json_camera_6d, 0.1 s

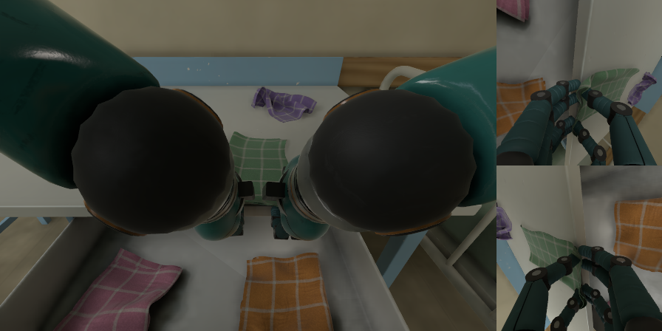R 55 61 344, -6 27 96, -6 96 -27, 0, tips 0 -7 144, 12 7 145, -12 8 146. L -27 60 341, 8 27 96, -7 -96 27, 0, tips 0 10 147, 12 -6 148, -12 -5 148. Base. Head 0 34. Camera 1058, 0 -83 -56
{"right": {"position": [0.055, 0.061, 0.344], "rotation": [0.996, 0.075, 0.042, -0.061, 0.960, -0.274], "gripper": 0.000, "thumb": [0.000, -0.007, 0.144], "index": [0.012, 0.007, 0.145], "middle": [-0.012, 0.008, 0.146]}, "left": {"position": [-0.027, 0.060, 0.341], "rotation": [-0.994, 0.089, 0.056, -0.070, -0.959, 0.273], "gripper": 0.000, "thumb": [0.000, 0.010, 0.147], "index": [0.012, -0.006, 0.148], "middle": [-0.012, -0.005, 0.148]}, "base": [0.000, 0.000, 0.000], "head": [0.000, 0.599]}

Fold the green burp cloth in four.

{"right": {"position": [0.056, 0.056, 0.336], "rotation": [0.996, 0.072, 0.045, -0.054, 0.947, -0.316], "gripper": 0.000, "thumb": [0.000, -0.001, 0.141], "index": [0.012, 0.001, 0.143], "middle": [-0.012, 0.001, 0.143]}, "left": {"position": [-0.028, 0.055, 0.333], "rotation": [-0.994, 0.087, 0.060, -0.063, -0.947, 0.315], "gripper": 0.000, "thumb": [0.000, -0.005, 0.140], "index": [0.012, 0.006, 0.143], "middle": [-0.012, 0.007, 0.142]}, "base": [0.000, 0.000, 0.000], "head": [0.000, 0.599]}
